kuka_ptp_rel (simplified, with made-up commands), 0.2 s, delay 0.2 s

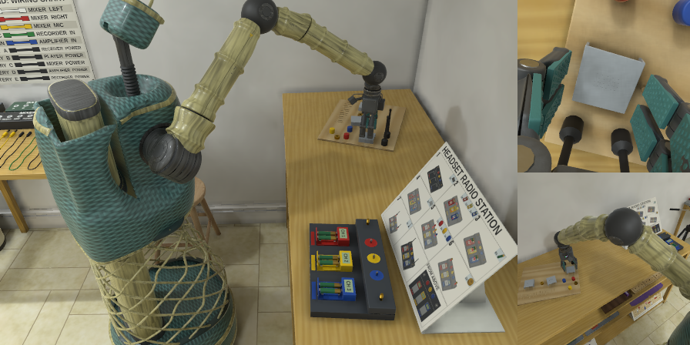R joints 135 -12 -20 86 27 -56 32, 843 -276 57, -1 0 -100, 82 57 -1, 66. Torso joints 513. Base. Camera -296 -1299 901, 43 70 -57, 83 -55 -5

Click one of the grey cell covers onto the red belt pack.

PTP_REL {A1 -0.44, A2 -0.10, A3 0.22, A4 0.10, A5 0.15, A6 0.57, A7 0.10}
